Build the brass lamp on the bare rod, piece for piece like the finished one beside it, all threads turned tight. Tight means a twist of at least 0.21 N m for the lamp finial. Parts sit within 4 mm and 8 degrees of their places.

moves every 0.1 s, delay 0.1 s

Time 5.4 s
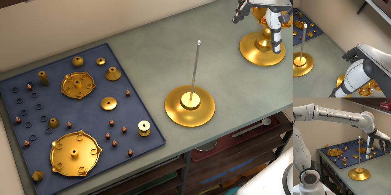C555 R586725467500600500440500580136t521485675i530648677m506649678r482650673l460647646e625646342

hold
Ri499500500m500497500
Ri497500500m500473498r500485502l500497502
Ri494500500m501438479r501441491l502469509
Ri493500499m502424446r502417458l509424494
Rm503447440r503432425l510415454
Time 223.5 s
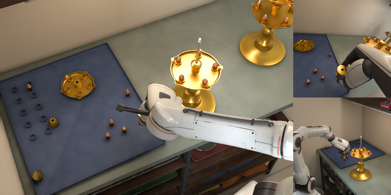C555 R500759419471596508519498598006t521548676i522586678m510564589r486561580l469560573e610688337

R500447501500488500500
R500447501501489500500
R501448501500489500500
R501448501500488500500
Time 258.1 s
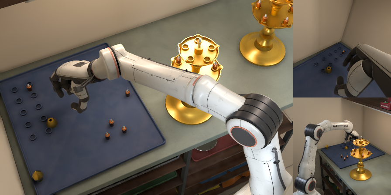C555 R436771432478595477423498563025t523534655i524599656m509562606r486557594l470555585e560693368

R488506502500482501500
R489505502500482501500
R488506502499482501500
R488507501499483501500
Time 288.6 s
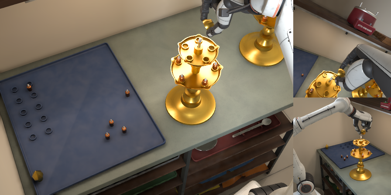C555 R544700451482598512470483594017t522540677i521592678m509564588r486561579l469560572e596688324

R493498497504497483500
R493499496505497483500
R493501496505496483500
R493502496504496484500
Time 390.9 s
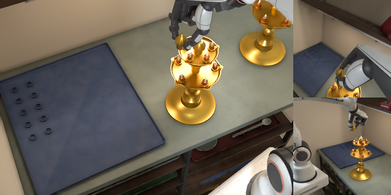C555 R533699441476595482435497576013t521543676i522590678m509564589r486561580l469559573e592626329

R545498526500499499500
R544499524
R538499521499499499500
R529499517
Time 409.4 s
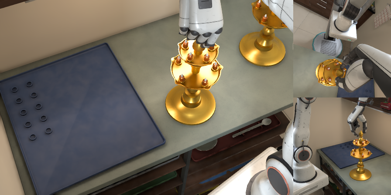C555 R540705447492594533522534409020t521538676i522597678m509562594r486559583l468558575e580627363

R504499501500458500500r500499506l502496505
R504499502500450500500m500500503l502497505
R504499503500446499500m500500503r500500503l501499506
R503500503500445499500m500500503r500500503l500501504
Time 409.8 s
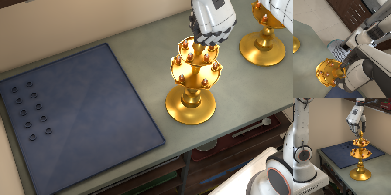C555 R541705448470594516582534454024t521535677i522598678m509562599r486558590l470555583e582626359

R502499504501445499500m499500503r500500503
R501499504501445499500m499500503r500500503
R500499504501445499500m500500503r500499502
R499499504501445500500m500500503
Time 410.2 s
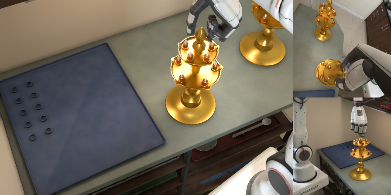C555 R541705448467594492592534521024t521535677i522599678m509562602r486557593l469556584e586625353

R499499504501445500500m500500503
R498499503501447500500
R497499502502450501500
R497499501502453501500
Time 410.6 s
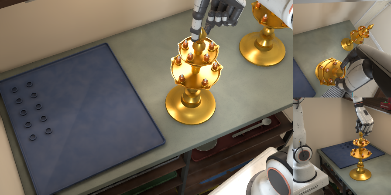C555 R541706449486594468540535585024t521535677i522599678m509561605r486557594l469556584e589625348

R497498501502455501500
R497499500501457501500
R497499500501457501500
R497499499501459501500
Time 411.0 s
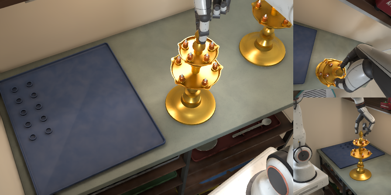C555 R540705449506594466485535593024t521535677i522599678m509561605r486557594l469556584e589625347

R497500498501459501500
R497500498500460501500
R498499498500459501500
R498499497500459501500
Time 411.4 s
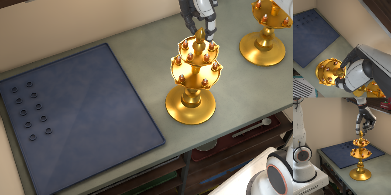C555 R540705449525594476433535566024t521535677i522599678m509561605r486557594l469556584e588625350

R498500496499460501500
R498499496499459501500
R499500496499458501500
R500500496499457500500
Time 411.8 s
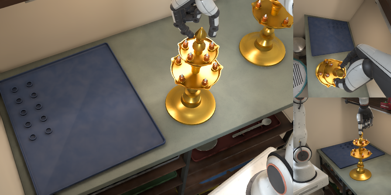C555 R540705448534594496407534513024t521535677i522599678m509561605r486557594l469556584e586625355

R501500495499457500500
R501499495499457500500
R502499495499455500500
R503500496498455499500
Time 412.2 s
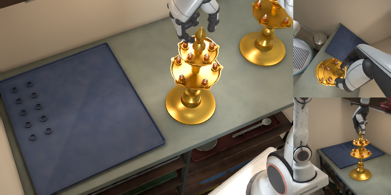C555 R540705447529594519420534451024t521535677i522599678m509561605r486557594l469556584e584626360

R503500497498459499500
R502500498499464499500
R502500498499478499500
R501499499499493499500
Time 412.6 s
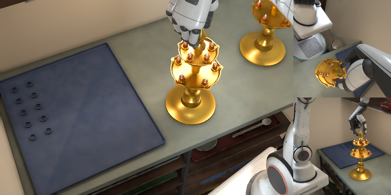C555 R540705447516594531455535418024t521535677i522599678m509561605r486557594l469556584e582626363

hold
hold
R501500499
hold
Rt500506500i499494500
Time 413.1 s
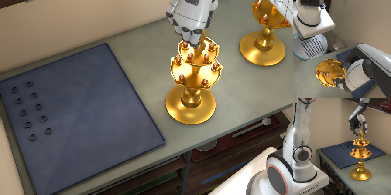C555 R540705447516594530455534417024t521535677i522599678m509561605r486557594l469556584e582626363

hold
Rt500505500i500494500
Rt500505500i500493500
hold
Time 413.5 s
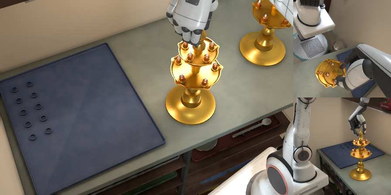C555 R540705447516594530455534417014t521541677i521592679m509561605r486557594l469556584e582626363

Rt500501499i500497499
Rt501505498i501494498m500500499r500500499l501500499
Rt501509498i502490497m500500495r500500496l501501496
R500499500500507500500t501510498i502489497
R499499501500521500500t501510498m500500495r500500496l501501496
R499499502500534500500i501489497m500500496r500500496l501501497
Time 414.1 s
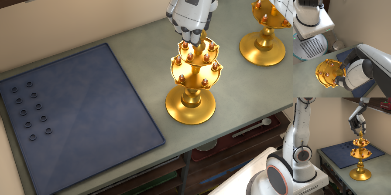C555 R540705447519594528448534422013t521542677i522591678m509562601r486557590l470557581e582626363

R499499503500542501500m500500496r500500496l501501497
R499499503501545501500m500500496r500501496l500501497
R500499503501546501500m500500496r500501496l500500497
R501499504501545501500m500500496r500501496l500501497
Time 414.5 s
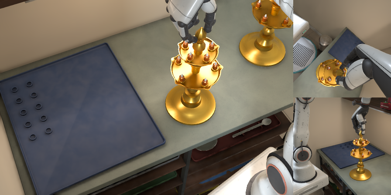C555 R539705448534594507410535475013t520543676i522591678m509562595r486557584l470558576e584626360

R502499504501544501500m500500496r499501496l500501497
R502499503502543501500
R503499503502543501500m500501497r499502498l500501498
R504499503502542500500
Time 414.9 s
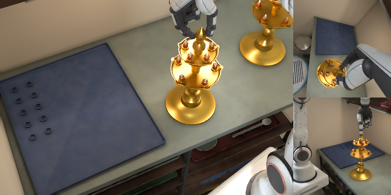C555 R539705448533594487411535530012t520543676i522592678m509562591r486558581l469559573e586625354

R504500502502541500500
R504499502501541500500t502508498m500501499r500502499
R505499501501541500500
R505500501501540500500
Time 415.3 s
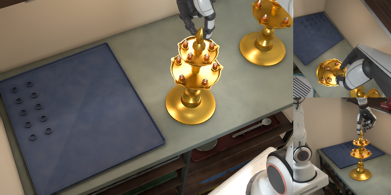C555 R540705449519594471446535577013t521543676i522592678m509564589r486560580l469560572e589625348

R505499500501541499500
R505500499500542499500
R505500498500543499500
R505499498500544499500
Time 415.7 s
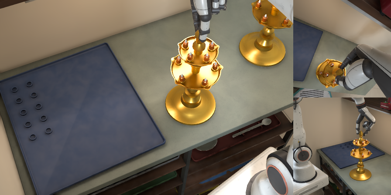C555 R540705449495594466510535593013t522543676i522592678m509564588r486561579l469560572e590625346

R505500497500545499500
R504500496499547499500
R504500496499550499500
R503500495499552499500
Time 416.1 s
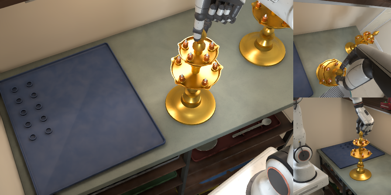C555 R541705449475594476563534569013t522543676i522592678m509564588r486561579l469560572e589625348

R502500494498554499500
R501500494498555500500
R500500494498555500500
R499500494498555500500
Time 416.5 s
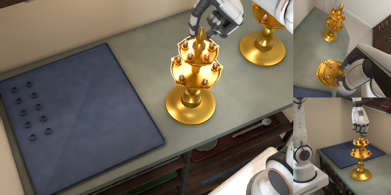C555 R541705448465594502594535500013t522543676i522592678m509564588r486561579l469560572e585625354

R498500494498555500500
R497500495498555500500
R497500496498554501500
R497500497499550501500
